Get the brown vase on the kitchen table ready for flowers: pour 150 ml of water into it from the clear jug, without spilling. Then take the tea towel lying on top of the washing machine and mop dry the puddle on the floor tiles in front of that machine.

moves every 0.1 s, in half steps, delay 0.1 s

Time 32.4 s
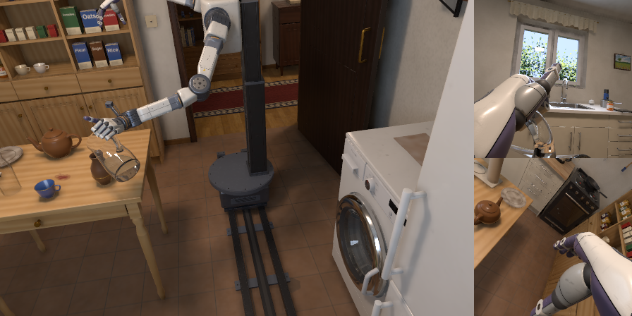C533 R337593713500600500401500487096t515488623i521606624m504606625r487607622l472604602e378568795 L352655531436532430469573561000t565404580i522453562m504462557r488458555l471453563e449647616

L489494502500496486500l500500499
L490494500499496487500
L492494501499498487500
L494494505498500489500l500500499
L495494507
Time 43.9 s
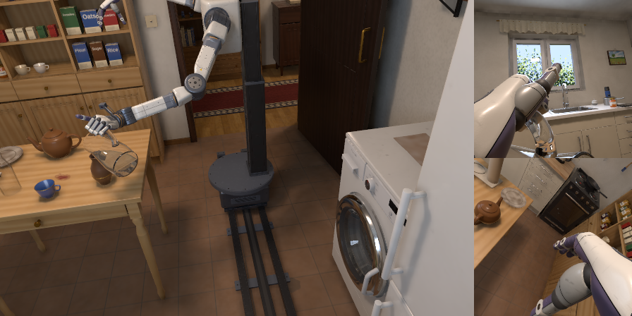C533 R337593713500600500401500487096t515488623i521606624m504606625r487607622l472604602e378568795 L347654533443536426481582555000t565404580i523452558m504462557r488458554l471455561e444646617

L499492504499500492500
L499492504
L499490504
L498490506499500492500
hold
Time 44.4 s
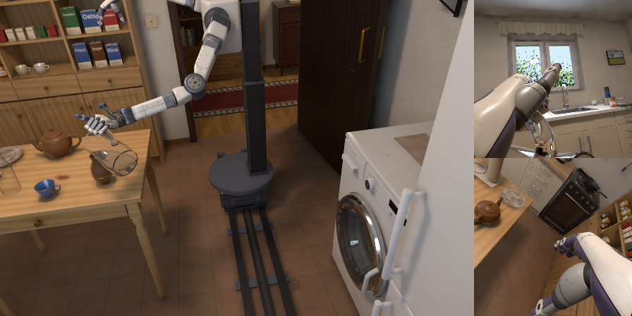C533 R337593713500600500401500487096t515488623i521606624m504606625r487607622l472604602e378568795 L347654534444536426482583554000t565404580i523452558m504462557r488458554l471455560e444646617

L499492504500500490500
L498492503
hold
L500494503
hold
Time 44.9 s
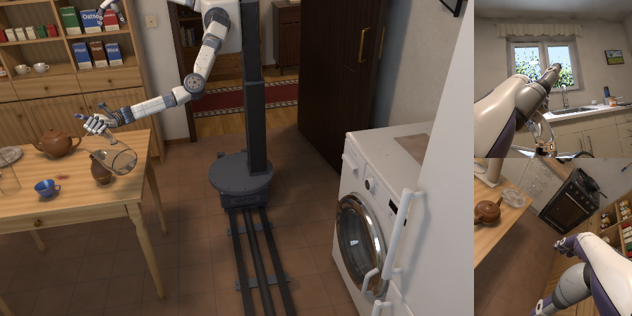C533 R337593713500600500401500487096t515488623i521606624m504606625r487607622l472604602e378568795 L346653534444537426484583553000t565404580i523452558m504462557r488458554l471455560e444646618

hold
hold
hold
hold
hold
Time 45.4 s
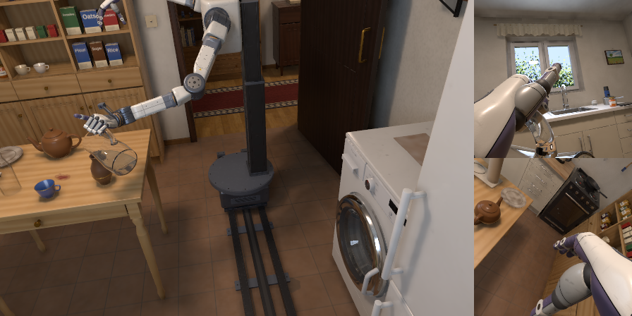C533 R337593713500600500401500487096t515488623i521606624m504606625r487607622l472604602e378568795 L346654534444537426484583553000t565404580i523452558m504462557r488458554l471455560e444646618

hold
hold
hold
hold
hold
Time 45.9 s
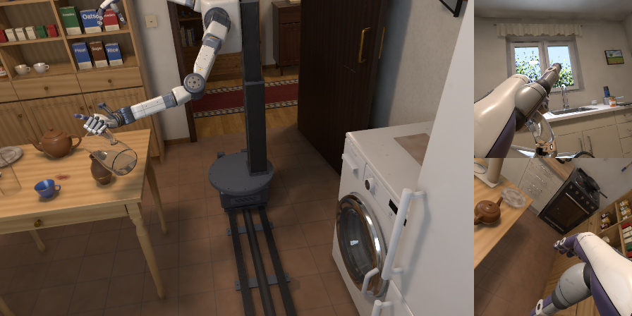C533 R337593713500600500401500487096t515488623i521606624m504606625r487607622l472604602e378568795 L346654534444537426484583553000t565404580i523452558m504462557r488458554l471455560e444646618

L502492504500498493500
L504492505499496492500
L501492506
L499492504499498492500
L499492504499500492500
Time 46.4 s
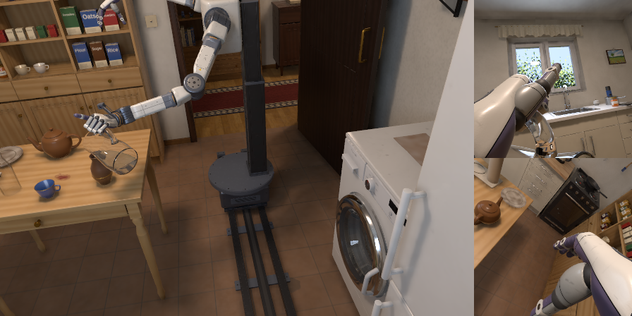C533 R337593713500600500401500487096t515488623i521606624m504606625r487607622l472604602e378568795 L346653534446537424484584552000t565404580i523452558m504462557r488458554l471455560e443646618

Ll500500499
hold
hold
hold
hold
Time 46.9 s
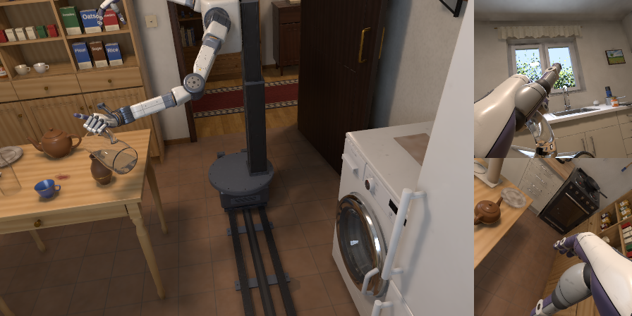C533 R337593713500600500401500487096t515488623i521606624m504606625r487607622l472604602e378568795 L346653535446537424485584552000t565404580i523452558m504462557r488458554l471455560e443646618

hold
hold
hold
hold
hold
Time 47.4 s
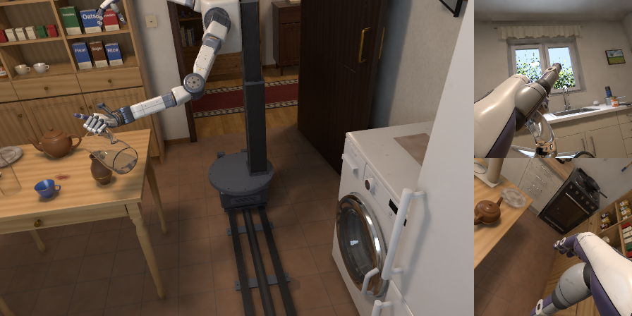C533 R337593713500600500401500487096t515488623i521606624m504606625r487607622l472604602e378568795 L346653534446537424485584552000t565404580i523452558m504462557r488458554l471455560e443646618

hold
hold
hold
hold
hold
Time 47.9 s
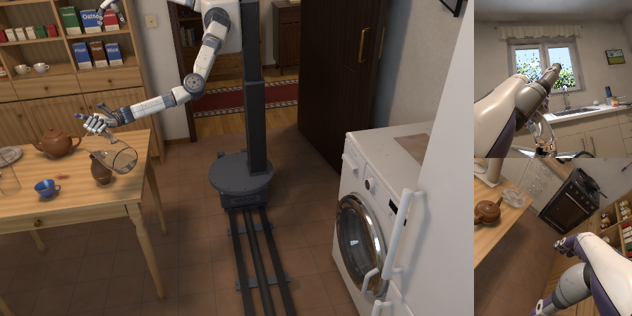C533 R337593713500600500401500487096t515488623i521606624m504606625r487607622l472604602e378568795 L346653534446537424485584552000t565404580i523452558m504462557r488458554l471455560e443646618

hold
L499492504500500493500
L498492503499502492500
L498492503
L500492503
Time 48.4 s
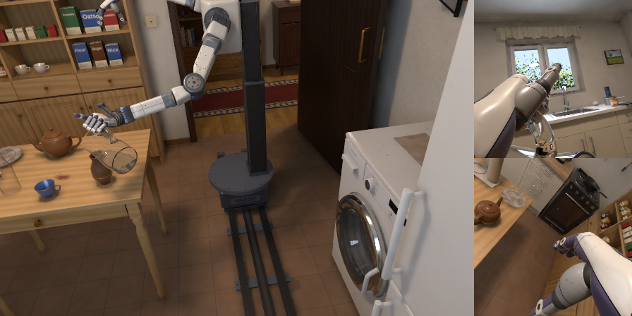C533 R337593713500600500401500487096t515488623i521606624m504606625r487607622l472604602e378568795 L346653535446537424486585551000t565404580i523452558m504462557r488458554l471455560e443646618

hold
hold
L500494503
hold
hold
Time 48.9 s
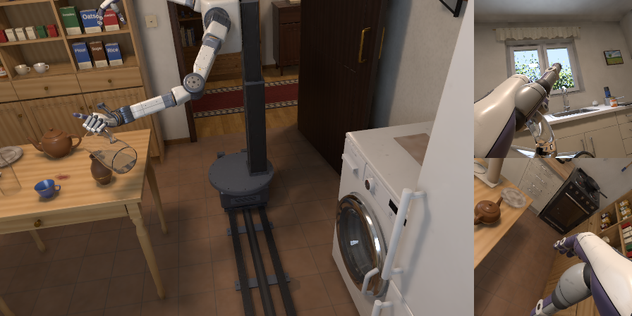C533 R337593713500600500401500487096t515488623i521606624m504606625r487607622l472604602e378568795 L345653535446537424486585551000t565404580i523452558m504462557r488458554l471455560e443646618

hold
hold
L502494504
hold
hold
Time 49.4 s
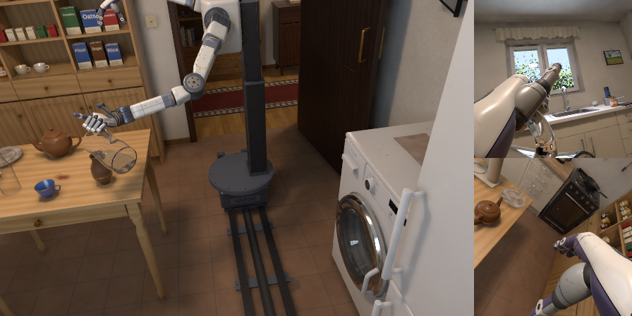C533 R337593713500600500401500487096t515488623i521606624m504606625r487607622l472604602e378568795 L345653535446537424486585551000t565404580i523452558m504462557r488458554l471455560e443646618

hold
hold
L503494502
L507496497502500497500
L512498494506500502500
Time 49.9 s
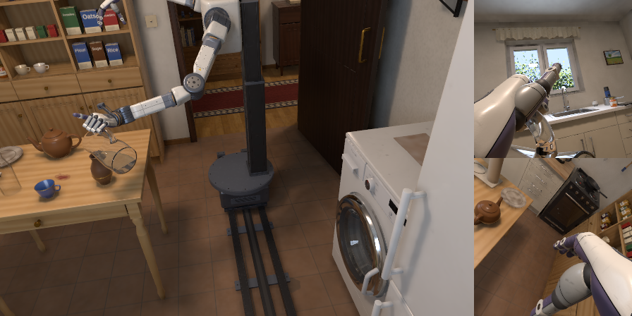C533 R337593713500600500401500487096t515488623i521606624m504606625r487607622l472604602e378568795 L345653535446537424486585551000t565404580i523452558m504462557r488458554l471455560e443646618

L513500492509500504500
L513500492511500505500
L514498490511500505500
L516498492511500505500
L519500487514500508500
